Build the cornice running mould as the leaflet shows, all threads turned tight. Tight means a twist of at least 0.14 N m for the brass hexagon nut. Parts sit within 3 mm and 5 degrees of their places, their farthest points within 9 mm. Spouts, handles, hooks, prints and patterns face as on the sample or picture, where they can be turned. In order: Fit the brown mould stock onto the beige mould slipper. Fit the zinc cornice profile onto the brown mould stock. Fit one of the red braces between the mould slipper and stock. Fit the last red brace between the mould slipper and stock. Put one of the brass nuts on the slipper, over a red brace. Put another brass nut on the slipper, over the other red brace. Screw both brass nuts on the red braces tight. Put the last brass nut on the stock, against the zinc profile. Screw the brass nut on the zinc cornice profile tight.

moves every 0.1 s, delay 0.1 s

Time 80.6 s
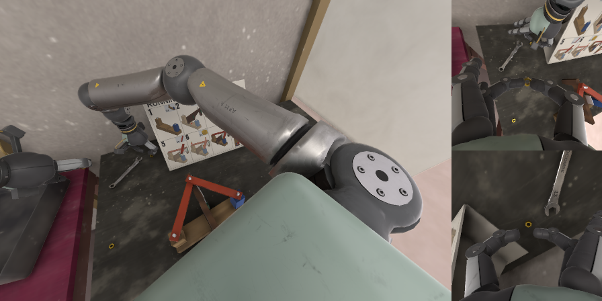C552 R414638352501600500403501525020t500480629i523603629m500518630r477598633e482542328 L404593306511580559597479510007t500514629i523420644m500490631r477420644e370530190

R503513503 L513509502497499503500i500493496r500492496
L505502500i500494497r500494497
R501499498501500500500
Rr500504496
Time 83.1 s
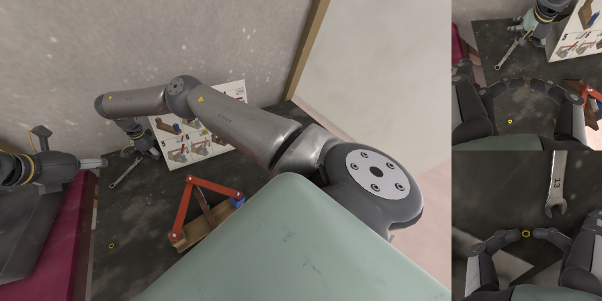C551 R414649355500600500409500540018t500481629i523599632m500517630r477602629e480552328 L408596308507582556598483512007t500514629i523410638m500489631r477409639e371527201

hold
Ri500501499
Rt500501500i500505496m500499500
Rt500505500i500504496m500495500
hold
Rm500495500
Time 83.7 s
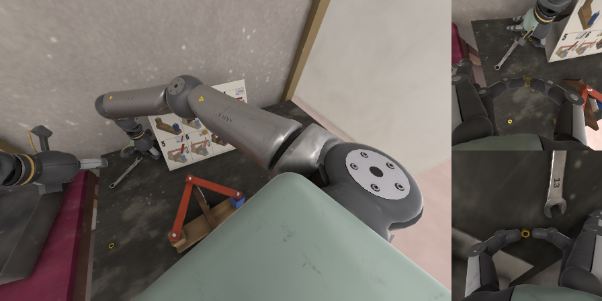C551 R414649355499600500409499540012t500484628i523600632m500514630r477602629e480552328 L408596308507582556598483512007t500514629i523410638m500489631r477409639e371527201

Rt500503500
Rt500499500m500499499
Rt500501499i500501499m500496498r500497502
Rt500502498i500498502m500493496r500494505
Rt500503498i500494505r500494505
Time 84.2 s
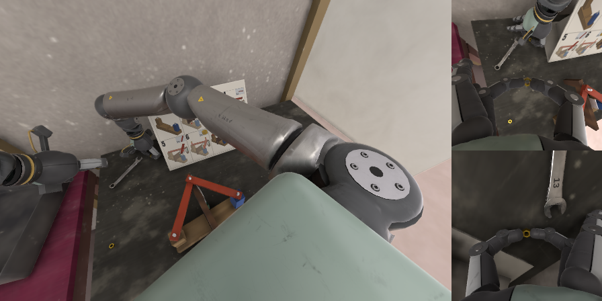C551 R414649355500600500409499540009t500485628i523599632m500512630r477601631e480552328 L408596308507582556598483512007t500514629i523410638m500489631r477409639e371527201

Rt500504498i500493506m500493497r500494505
Ri500492506r500494505
Rt500503499m500496499r500494505
Ri500495504m500497499r500494505
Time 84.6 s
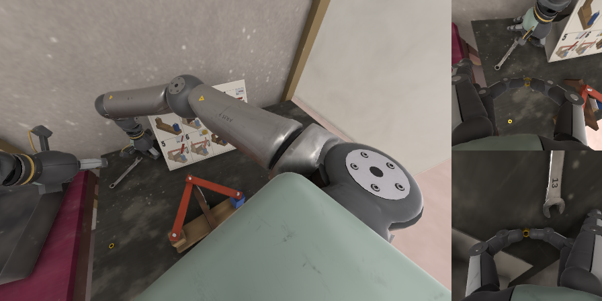C551 R413648355499600501409499540008t500485628i523597634m500511629r477597634e481552329 L408596308507582556598483512007t500514629i523410638m500489631r477409639e371527201

Rr500496503
R505500498t500502499i500497502r500498502 L501500500500497498500
R505498498 L500500501501493496500
R504495498t500503499i500499501m500496498 L500499502501491495500
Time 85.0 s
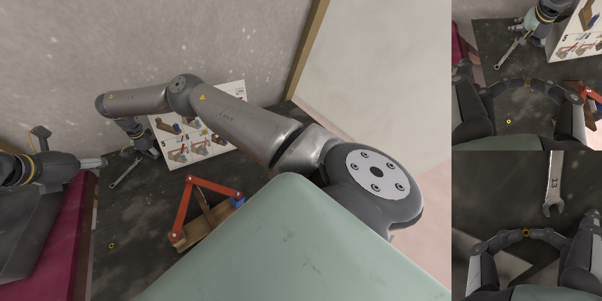C551 R414648355499600501409498540007t500486628i523595636m500511630r477595636e481552329 L408596308507582557597481515007t500514629i523410638m500489631r477409639e371527201

R504491498t500504499m500495498 L500499503501490494500
R503486498t500504498i500499500m500494497r500498502 L499499503501489493500
R503482499t500505498i500499501m500493497r500497502 L499499504502487492500
R502478498i500497502m500492496r500496503e498487498 L498499504502486491500
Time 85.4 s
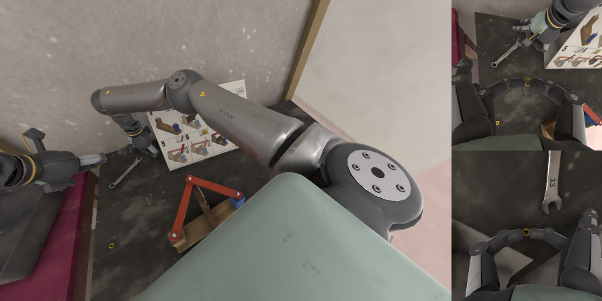C551 R414643354500600500409500540007t500486629i523590639m500511630r477593638e482548329 L407596310506580560590469532007t500514629i523410638m500489631r477409639e370529200

R501473498t500505497e499482498 L498500505502485490500
R500465497r500499500 L498500505502484490500
R499457495 L498499505503484490500
R499450493500495502500e507466498 L498499505503486490500
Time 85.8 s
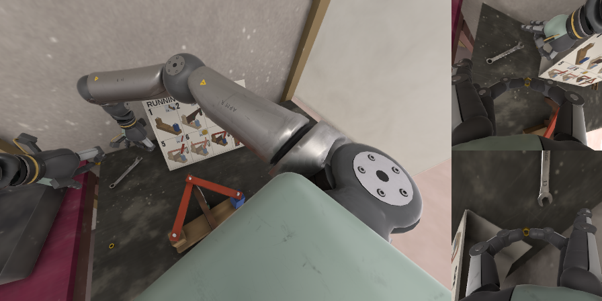C551 R413628353500600500409500540007t500486629i523587641m500511630r477588640e482539328 L405596312503577563574456550007t500514629i523410638m500489631r477409639e370531200

R501446492501489505500i500501499r500496502e516461505 L498500504502488491500
R503444493502483507500r500493504e524459508 L499499503502489492500
R503447493504478509500 L500499503502490493500
R504450493505474510500 L500500502501491493500
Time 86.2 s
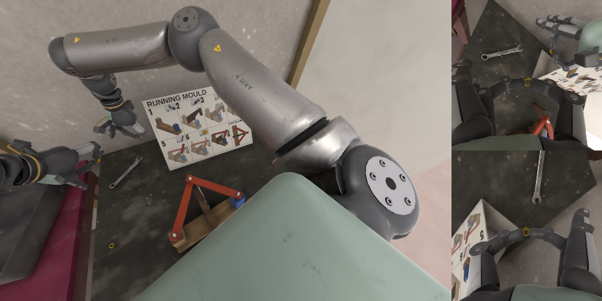C551 R412608351491600502403491522007t500486629i523585643m500511630r477584642e489525331 L404596314502575566560446559007t500514629i523410638m500489631r477409639e369533200

R504453493506472511500r500497502 L500499501501493494500
R505457494508470511500 L501499501501496497500
R508461494510470510500
R509464494511469509500r500500499 L502499500
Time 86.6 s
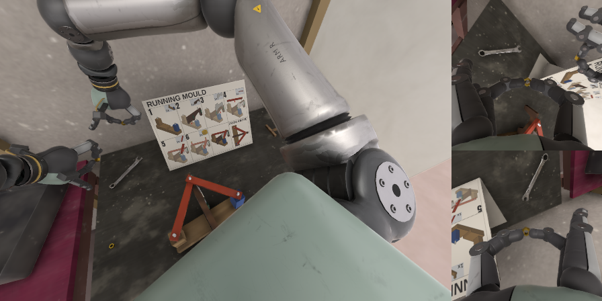C551 R413586348472596506407474472007t500486629i523584643m500511630r477581645e509509337 L404597314502574567551442563007t500514629i523410638m500489631r477409639e369534200

R510468495512468509500
R512473496514468508500
R513477496516469507500r500497501
R514481496517468507500
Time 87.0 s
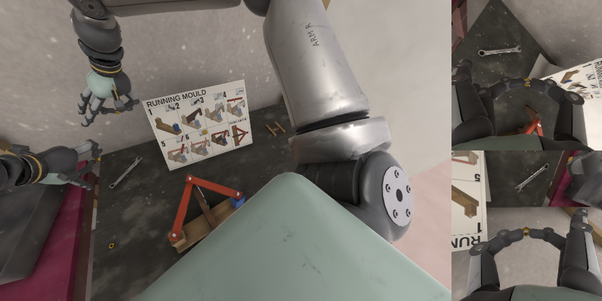C551 R417575346458591508430474433007t500486629i523584643m500511630r477581644e520505339 L404597314502574567551442563007t500514629i523410638m500489631r477409639e369534200

R515484497518468506500
R517488499519468505500e533495503
R518493499520469504500e531497502
R519497498521469504500e531500503
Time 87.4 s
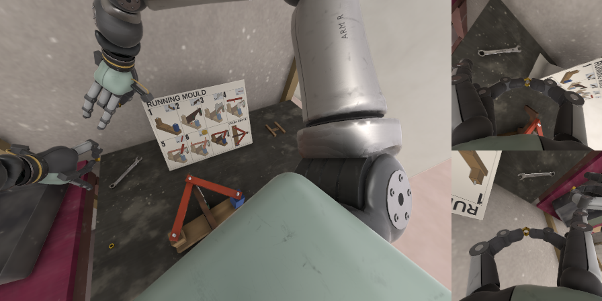C551 R422569345446584510471493404007t500486629i523584643m500511630r477578645e535502340 L404597314502574567551442563007t500514629i523410638m500489631r477409639e369534200

R520501499522469503500
R521504500523469502500
R522508501524469501500
R524512501524470500500
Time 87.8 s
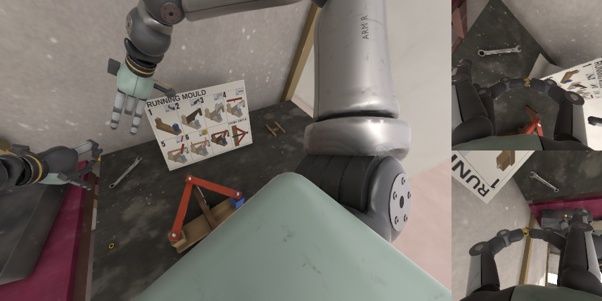C551 R431570345438578511517526405007t500486629i523584643m500511630r477578645e549502342 L404597314502574567551442563007t500514629i523410638m500489631r477409639e369534200

R524515501524471499500e526508502
R524518501524471499500e523509501
R523520502524471498500e522515504
R520520502522474497500e518523509
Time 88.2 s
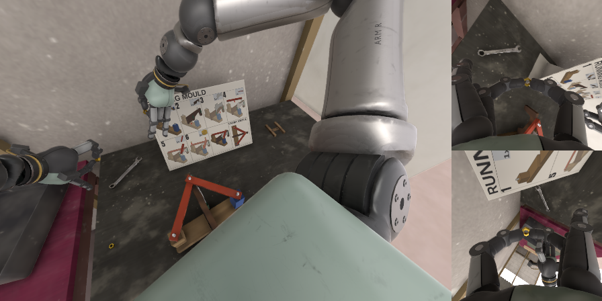C551 R442578347434575510557558441007t500486629i523584643m500511630r477578645e563508343 L404597314502574567551442563007t500514629i523410638m500489631r477409639e369534200

R516518502519478497500e515524510
R512513501516482498500e510515505
R508508500512486498500
R504503499507492498500
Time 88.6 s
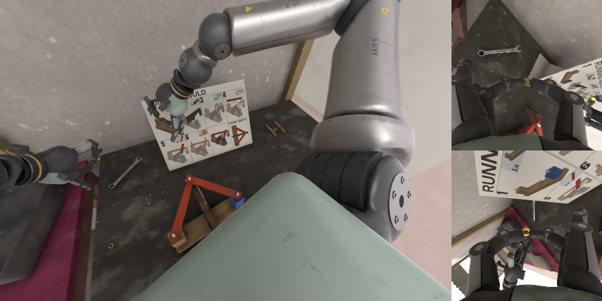C551 R447584347434574510570566471007t500486629i523584643m500511630r477578645e568514345 L404597314502574567551442563007t500514629i523410638m500489631r477409639e369534200

R502501499502497499500
hold
hold
R500499499
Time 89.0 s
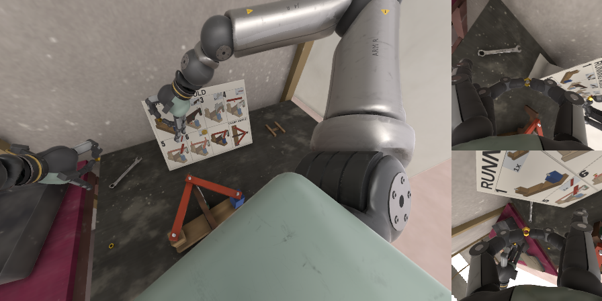C551 R447585347434575509572566477007t500486629i523584643m500511630r477578645e569515345 L404596314502574567551442563007t500514629i523410638m500489631r477409639e369534200

hold
L500499498
R501499499 L499499498
hold
hold
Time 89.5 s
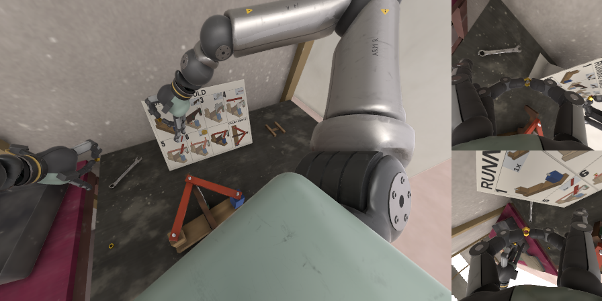C551 R447585347435575509572566477007t500486629i523584643m500511630r477578645e568515345 L403596314502574567551442563007t500514629i523410638m500489631r477409639e369534199

hold
Rt500506496m500493497 B497499500
B488495500
B475490500
B462486500
